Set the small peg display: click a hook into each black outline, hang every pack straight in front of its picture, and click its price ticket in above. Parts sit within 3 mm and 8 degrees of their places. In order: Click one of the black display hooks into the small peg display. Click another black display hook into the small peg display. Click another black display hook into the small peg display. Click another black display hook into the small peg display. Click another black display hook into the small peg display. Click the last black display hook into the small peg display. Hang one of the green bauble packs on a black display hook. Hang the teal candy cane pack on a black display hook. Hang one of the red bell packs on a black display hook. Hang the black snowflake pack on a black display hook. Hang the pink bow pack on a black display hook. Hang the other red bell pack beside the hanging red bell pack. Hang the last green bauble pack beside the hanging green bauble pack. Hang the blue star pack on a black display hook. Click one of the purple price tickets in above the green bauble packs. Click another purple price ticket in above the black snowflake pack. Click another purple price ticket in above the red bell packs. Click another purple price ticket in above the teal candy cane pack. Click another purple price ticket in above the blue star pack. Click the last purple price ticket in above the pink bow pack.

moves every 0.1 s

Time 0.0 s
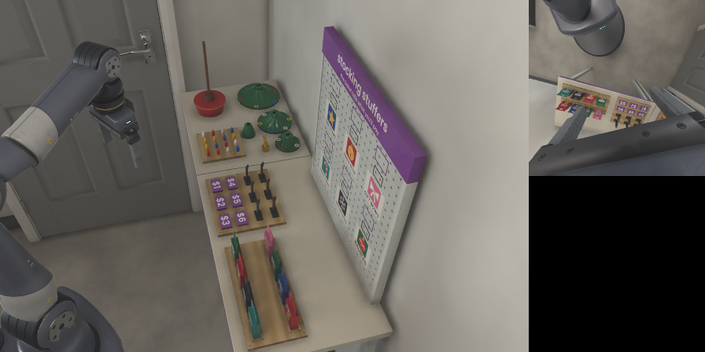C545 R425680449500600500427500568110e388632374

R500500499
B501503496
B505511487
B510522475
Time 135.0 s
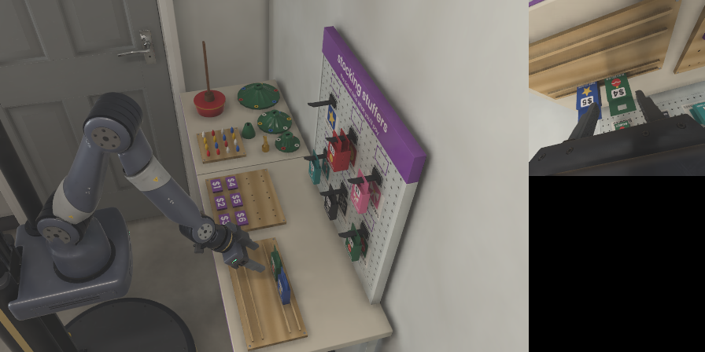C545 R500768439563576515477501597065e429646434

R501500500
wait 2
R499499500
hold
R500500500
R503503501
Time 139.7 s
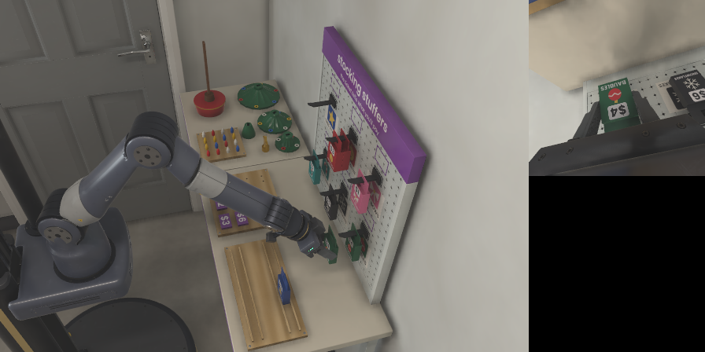C545 R547759440563577514476501597054e446659436

hold
hold
hold
R498498499
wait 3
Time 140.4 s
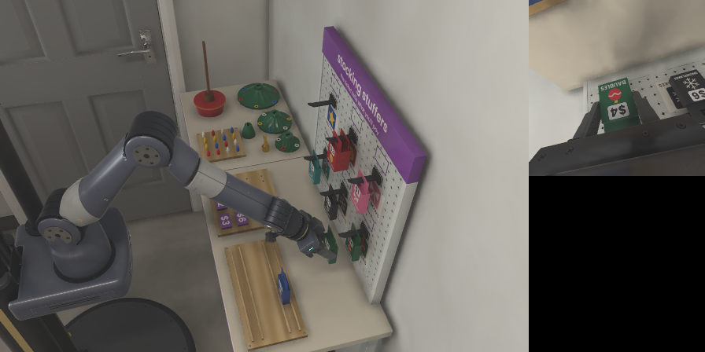C545 R546758440563577514476501597054e445658436

R505500501
R511500502500500501500
R516501503
R519502504
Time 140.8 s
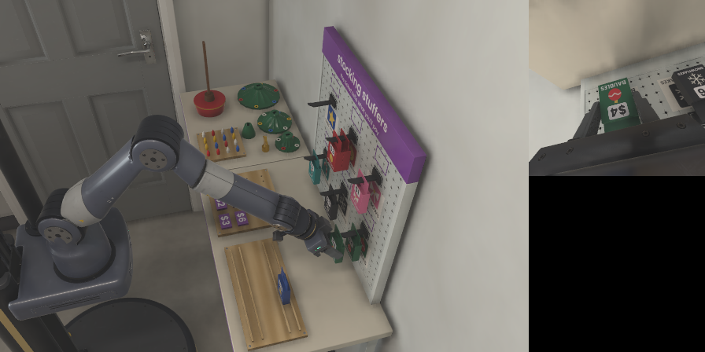C545 R552759441562577514476501597054e448661436

R516503504
R512502503
R507500502
R504500501
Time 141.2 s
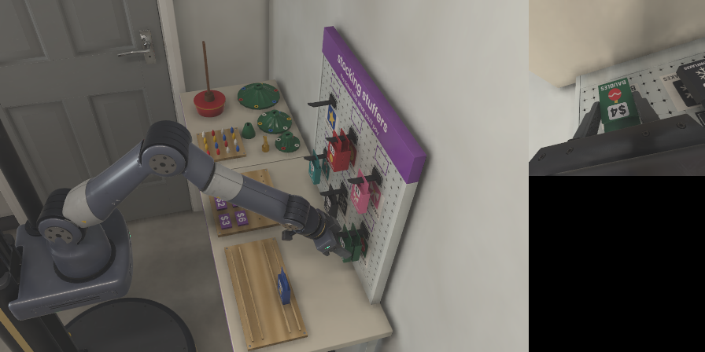C545 R557760443562577514476501597054e452665437

R502500500
R501500500
hold
hold
R500499500
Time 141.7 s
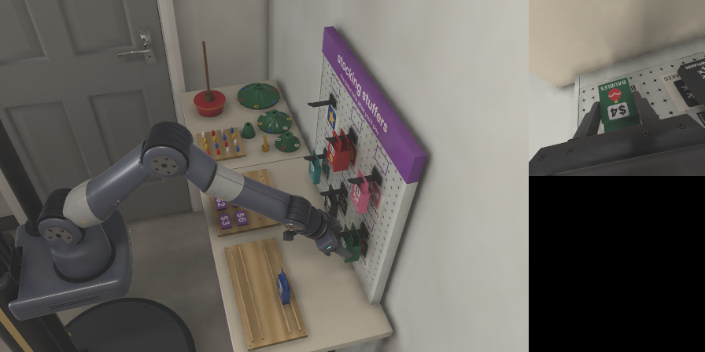C545 R558760443562577514476501597054e453666437

R500499500501500500517
hold
hold
hold
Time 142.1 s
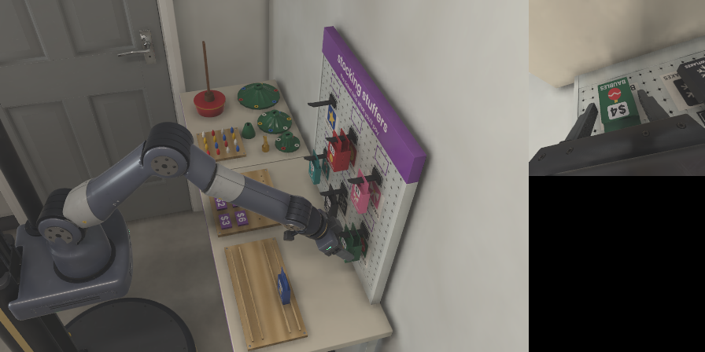C545 R558760443562577515476500597071e453666437

hold
R496496499
R491493498
R483488495499500499500
R475487493498500500493
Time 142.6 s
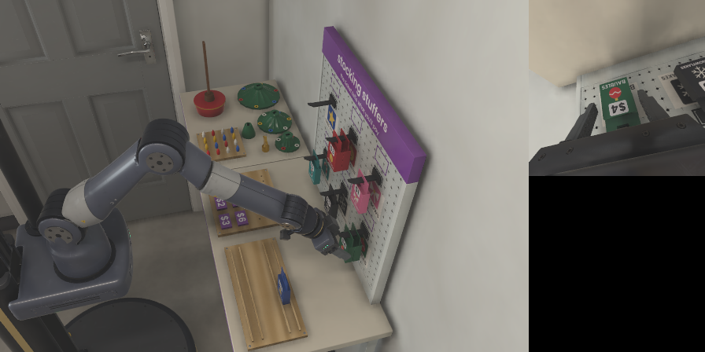C545 R554758442562577515476501597071e450663437

R470490490496501500500
R469495488494503500500
R470499487491504499500
R472501486490504498500
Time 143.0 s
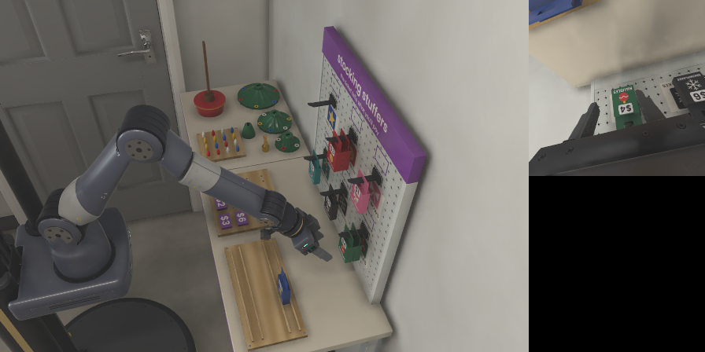C545 R542755437563578505480510597064e441654437

R471502484491503498500
R471502483493502498500
R472503485495502498500
R473504486497501498500
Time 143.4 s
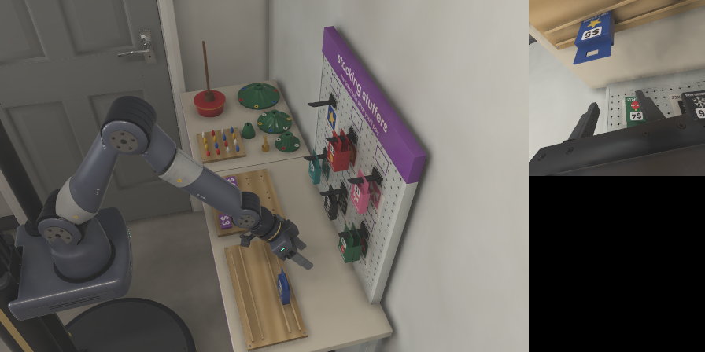C545 R531756431565576496483520597064e435649437

R474504486
R471506485500500499500
R470506486501500499500
R473507488503499500500
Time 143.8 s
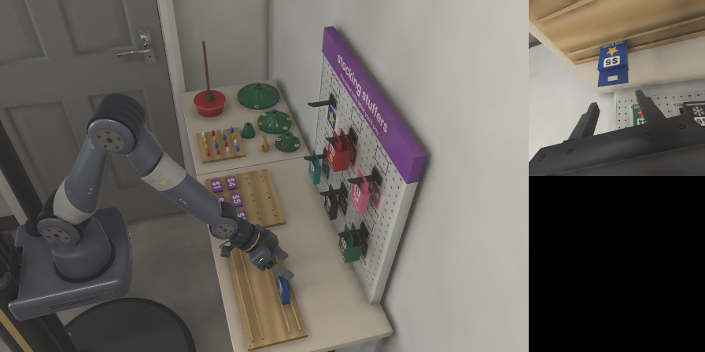C545 R517759425567574494484521596064e430646434

R477507490505498500500
R479509492507497501500
R480511493508497502500
R484512496509497503500
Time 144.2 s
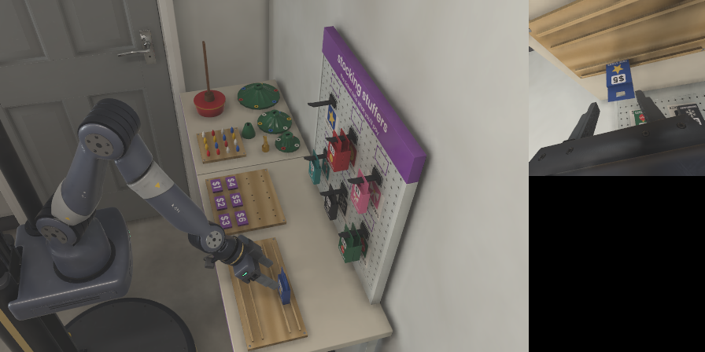C545 R508763421566575504481512597064e429646428

R488511498509496504500
R493508499506497504500
R496505500504498502500
R498503501502499501500
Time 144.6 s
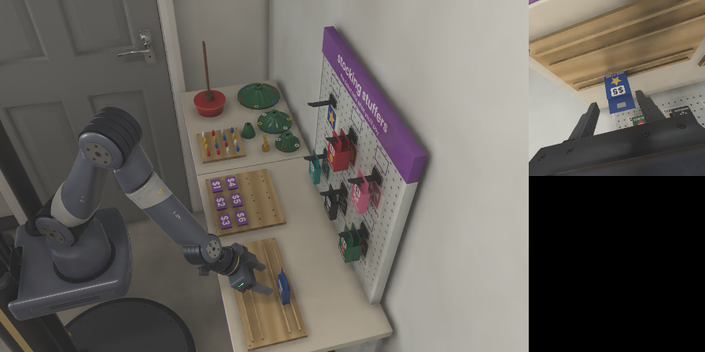C545 R504767421562577515476501597064e430647424

hold
hold
hold
hold
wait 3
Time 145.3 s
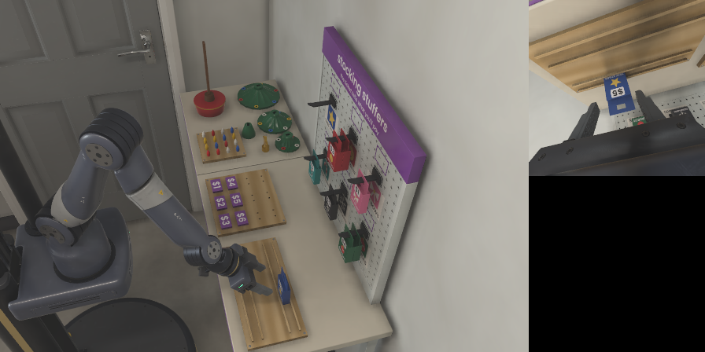C545 R504767421562577515476500597064e430647424

R503504501
R507509502
R514516503
R519522504500501499500
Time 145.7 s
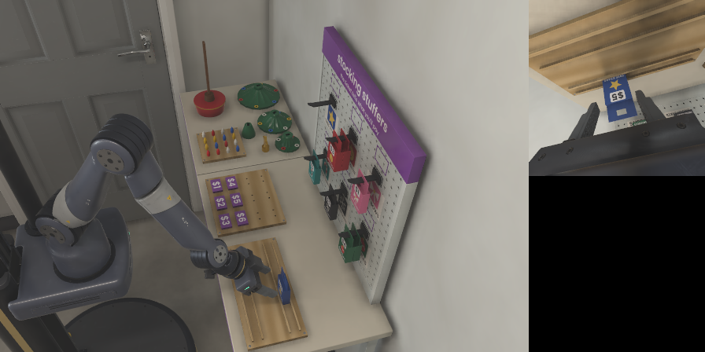C545 R507771422562577515476500597064e435651424

R519524505
R517522504500500500500
R512515503
R506508502
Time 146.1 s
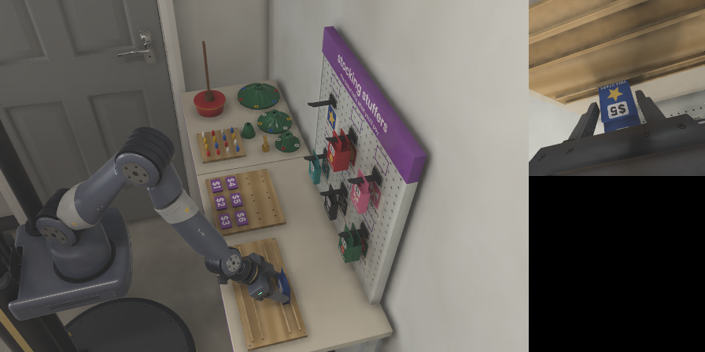C545 R515781424562577515476500597064e444659424

hold
hold
hold
R500499500500500500488
hold
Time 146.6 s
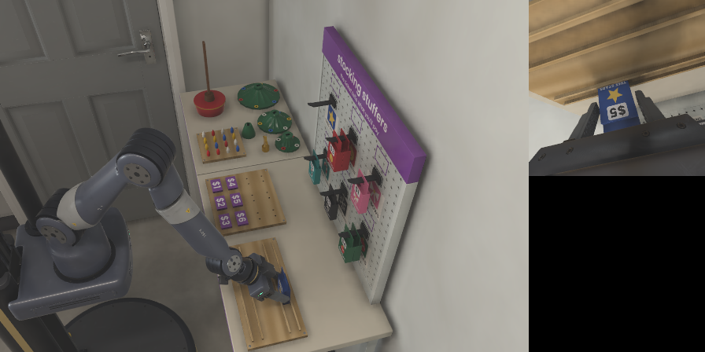C545 R516781424562577515476500597059e445660424

hold
hold
R499497499
R499492499
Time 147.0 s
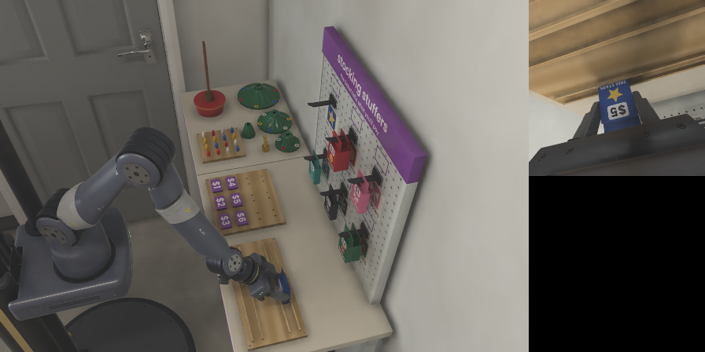C545 R516781424562577515476500597055e445659424

R499483500
R499474501499501500500
R500468506498502499500
R502465512495503498500
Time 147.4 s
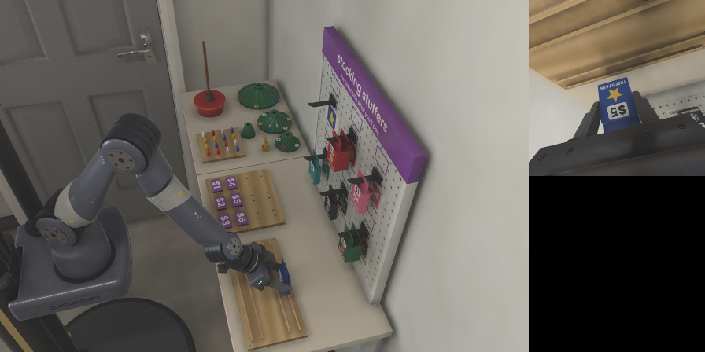C545 R516769425563577512478503598055e438653427

R502464521493504497500
R502465531492503496500
R502465538493502496500
R502467540495500496500
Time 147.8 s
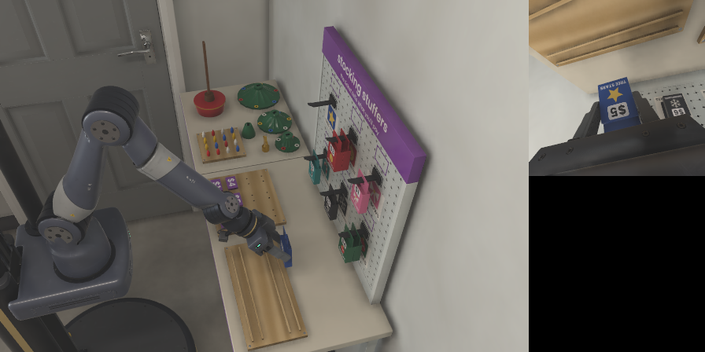C545 R517754439568574501483515597055e428644438

R502468543496499496500
R502468545497498497500
R503468546498497497500
R504468546500497497500
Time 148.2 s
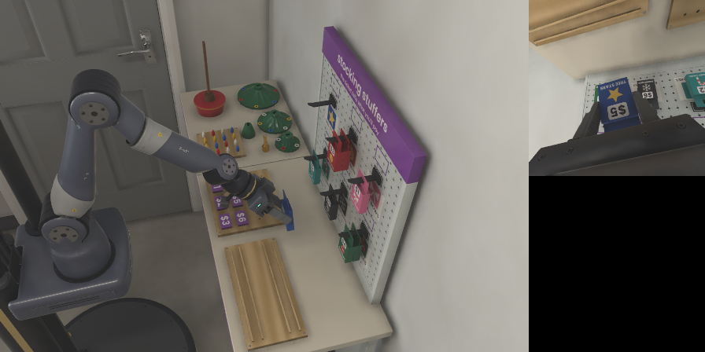C545 R518742456571571499481520596055e419640446

R504468547501497497500
R504469547501497497500
R504469548502498498500
R504470546503498499500
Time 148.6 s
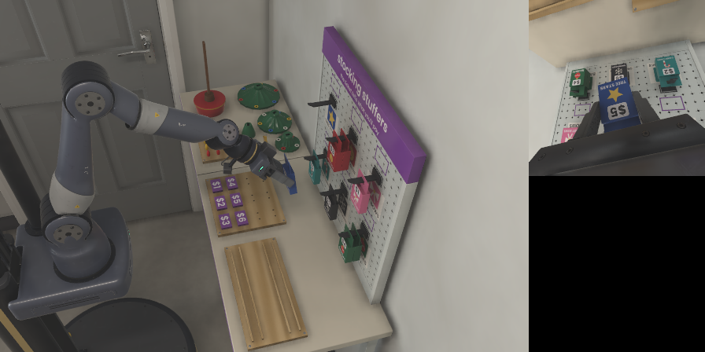C545 R520727480573568504478518596055e413639452

R505469547503498499500
R505471547504499500500
R506472547505499503500
R508473546506500505500
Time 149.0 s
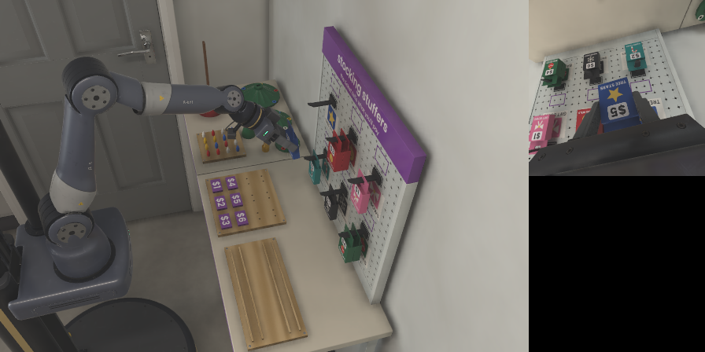C545 R523714501572569509477512596055e413639457

R509477540507500507500
R509482533507500508500
R509488524505500507500
R507495512503500505500
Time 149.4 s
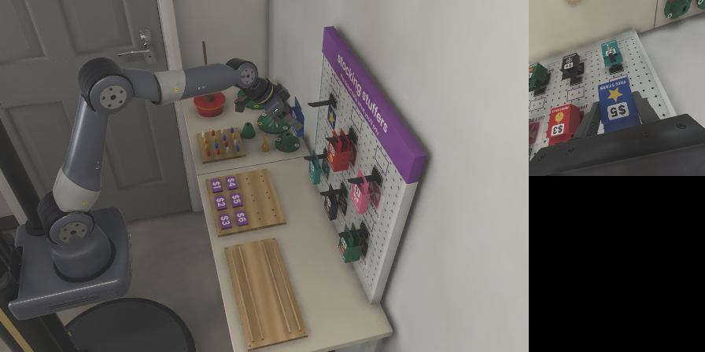C545 R527708514564576514476502597055e419643462

R505497504
hold
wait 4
R499499498
hold
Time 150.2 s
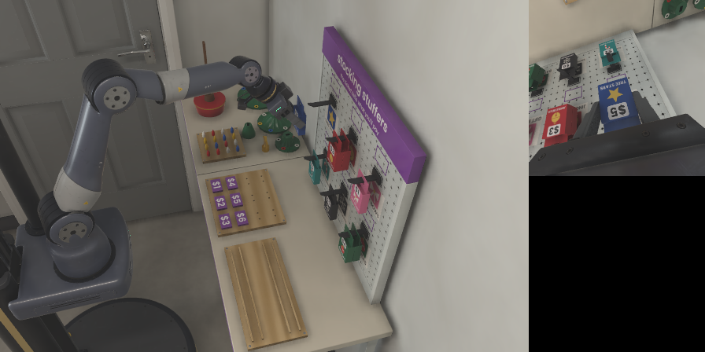C545 R528708514563576515476501597055e420644463

hold
hold
R507499499500500501500
R514499500
R519502502
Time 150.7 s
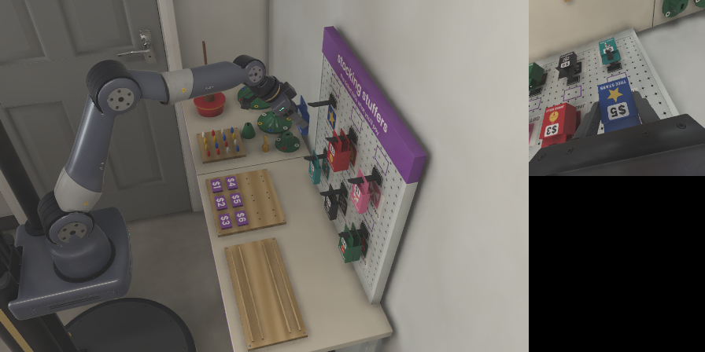C545 R531708515562577515476500597055e423646464

R520503504
R519503504
R517501503
R513500502
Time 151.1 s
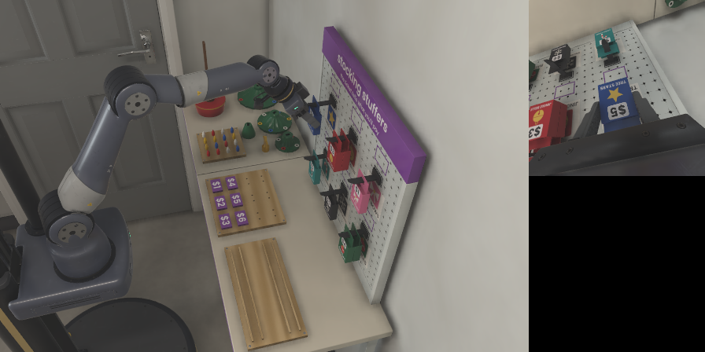C545 R540709517562577515477501597055e430651467

R509500501
R504500500
R501500500
R500500499
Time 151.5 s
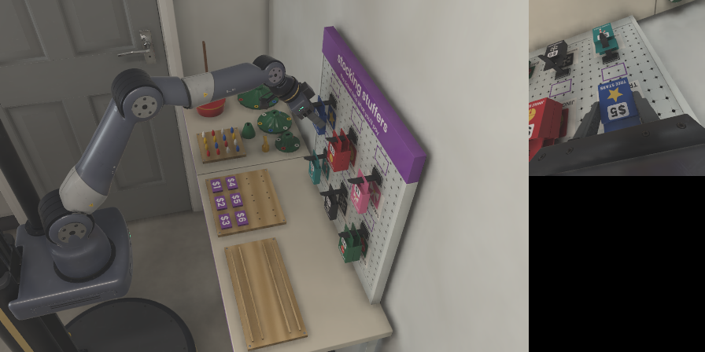C545 R543710517562577515477501597055e433654468

hold
hold
hold
R499499499501500500517
hold
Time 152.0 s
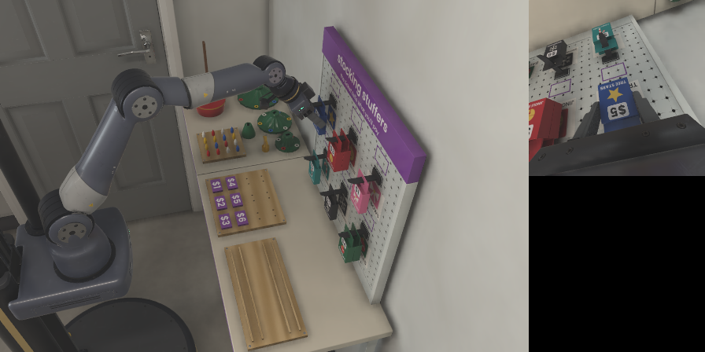C545 R543710517562577515476500597060e433654468

hold
hold
hold
hold
R497497498
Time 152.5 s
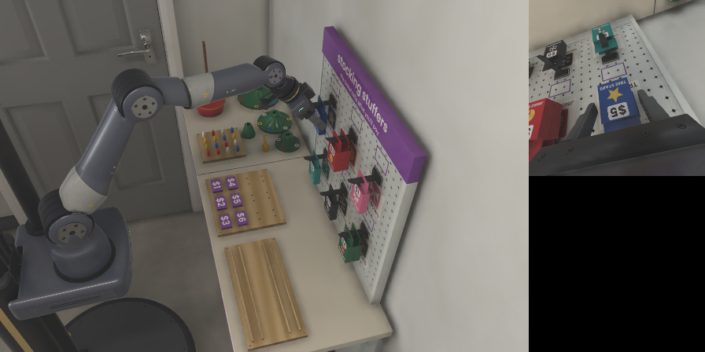C545 R543710517562577515476500597072e433654468

R494494498
R487491497
R477489495500500501500
R467495494500500503497
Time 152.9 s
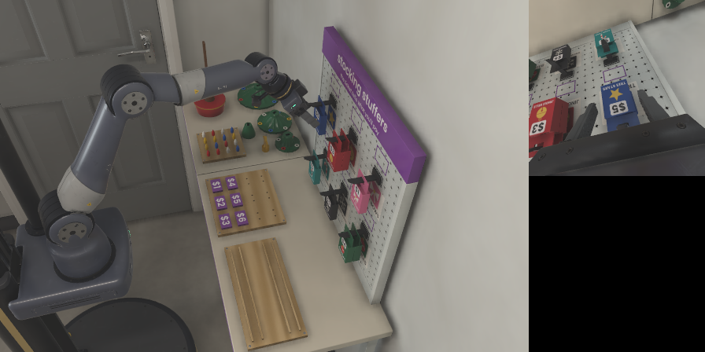C545 R536706516561577515476499597072e428650466

R460506495501500506500
R458519499501500509500
R459531504500500511500
R461539508498500512500
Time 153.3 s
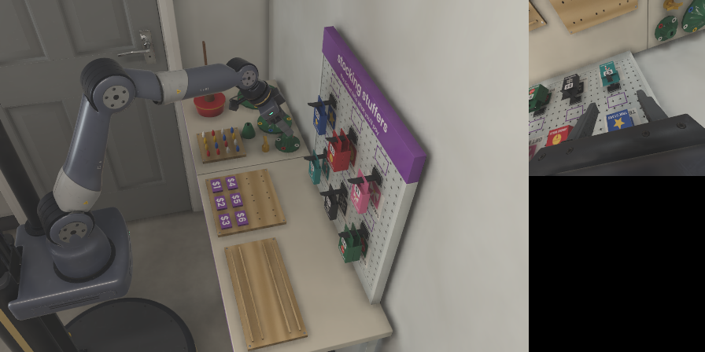C545 R518717517551585515477496597069e420644464

R464542509498499512500
R465543510497498512500
R467543509496498512500
R467543510496498512500
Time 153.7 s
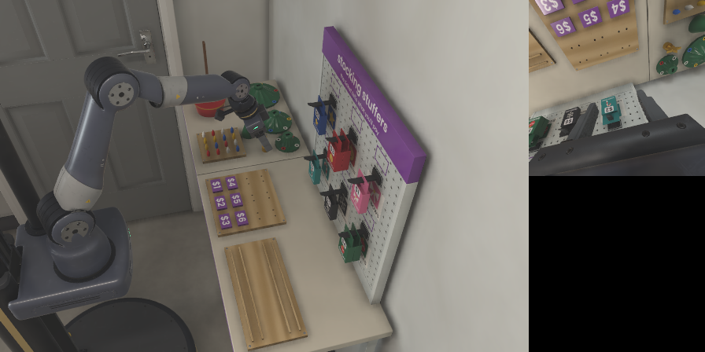C545 R503736521534593512475497597069e420646468

R467545510496498511500
R468544510496498511500
R468544510496499511500
R469544509496499510500
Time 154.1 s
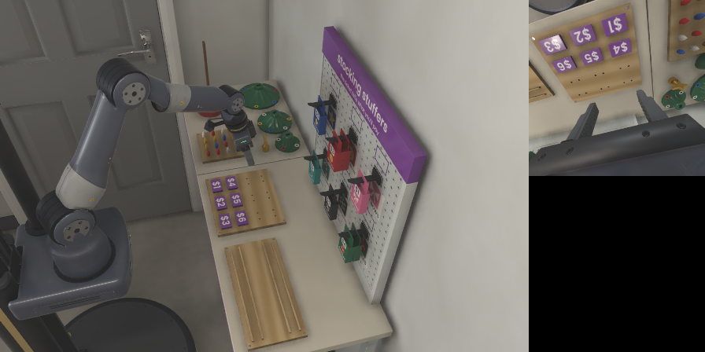C545 R489756526518598506473499596069e424651476

R469545509496499510500
R472544508496500510500
R475541507496501510500
R481532505498502508500
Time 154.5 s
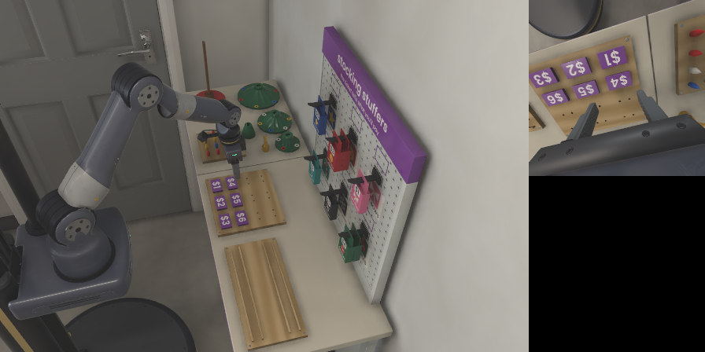C545 R479773530506600501474501596069e428660485

R487522503499502506500
R494511501500502503500
R498504499500501501500
hold
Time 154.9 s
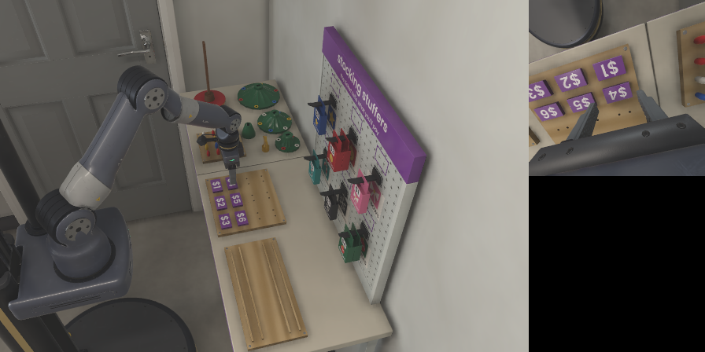C545 R475780531500600499476501597069e430664488

hold
R500505500
R500512500
R500519500
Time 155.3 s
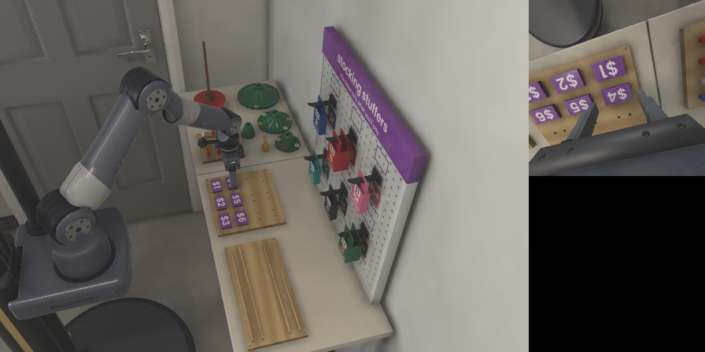C545 R476783531500600499476501597069e431665489

R500521499
R499516499
R499508499
R499503499
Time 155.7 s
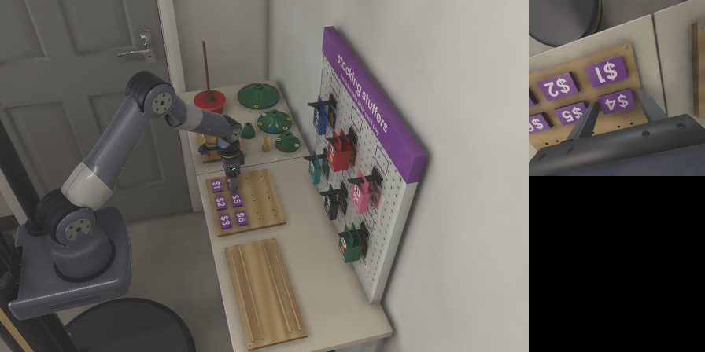C545 R475789531500600499476501597069e433669491

hold
hold
R500499499501500500460
R500499499500500500460
R499499498500500500460
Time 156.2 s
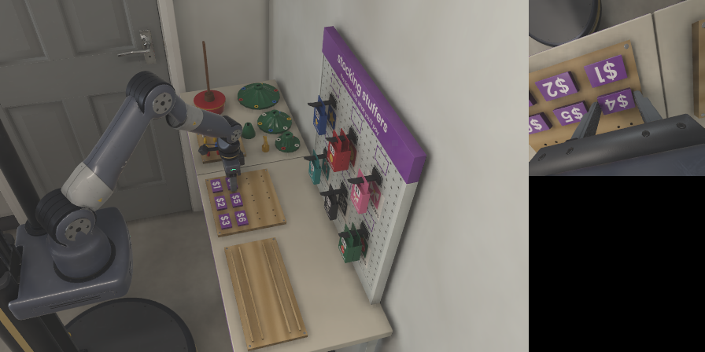C545 R476790531500600500476500597056e434670491

R499499499500500500460
R499499499500500500490
R499499499500500500490
R500497499500500500490
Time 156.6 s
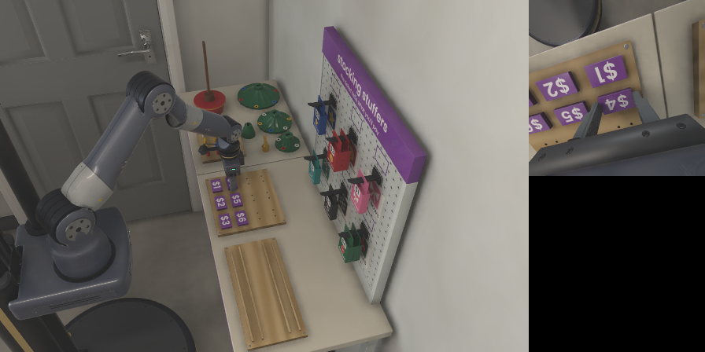C545 R475790531500600499476501597055e434669491

R500492499
R500485499501499499500
R501479498502499497500
R504475496504499494500
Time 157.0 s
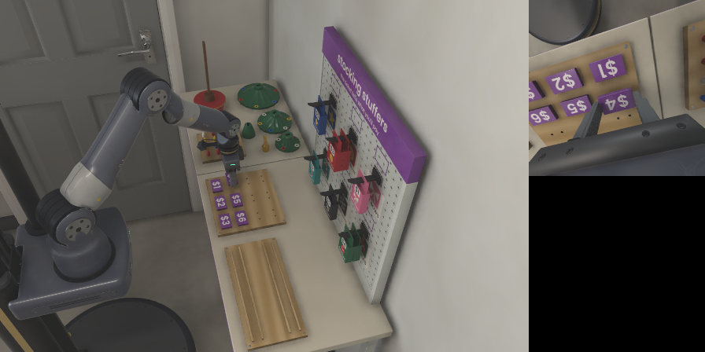C545 R476783531503600501475499597055e432666489

R509475492505498491500
R516475486507497488500
R522475480509499486500
R528475473509500484500
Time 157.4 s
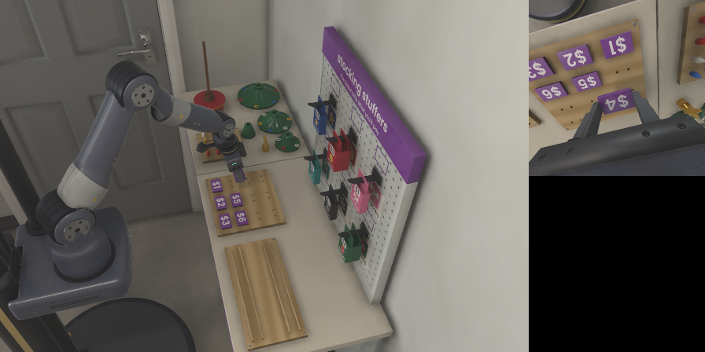C545 R484772524521597513472493596055e427656480

R532475468508502484500
R535475464508503484500
R535476463507504485500
R536477462506505485500
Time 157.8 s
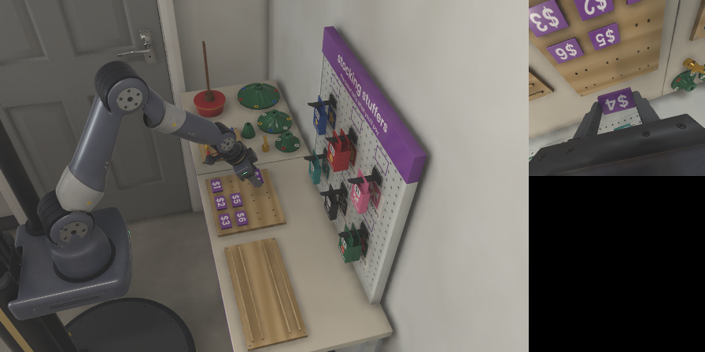C545 R499762509544587522474489596055e425648468

R536478462505505486500
R536478461505505486500
R537479460504505486500
R537479459503505485500
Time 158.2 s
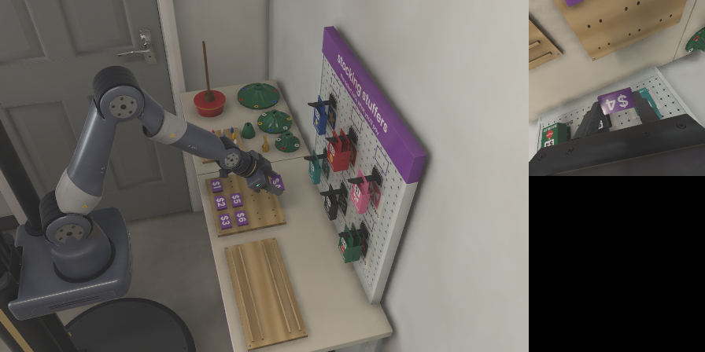C545 R515753493562574524479487597055e426646459

R538480459503505485500
R538480458503505485500
R538480458502505485500
R537480458502504485500
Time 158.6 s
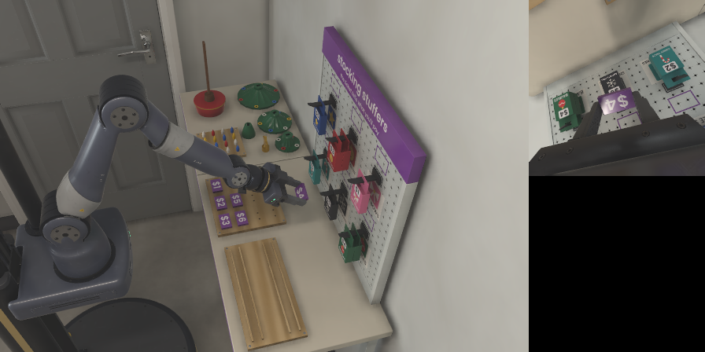C545 R532744475579558521482488598055e430647452

R538481458501504484500
R538483459501503483500
R537483460500502482500
R535485462500501482500
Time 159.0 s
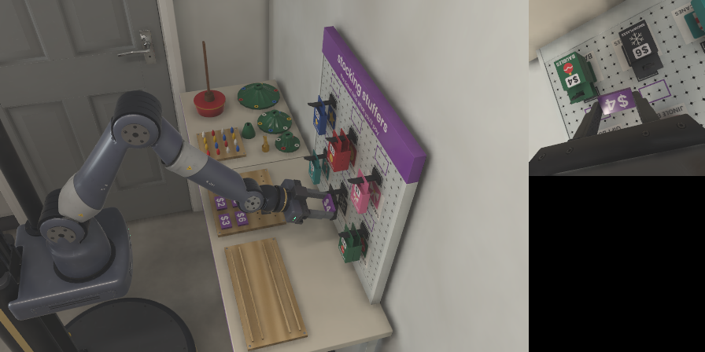C545 R548737458591536519483491598055e438652444

R533487464499501481500
R530490469499499481500
R524493477499498482500
R519497484499497484500
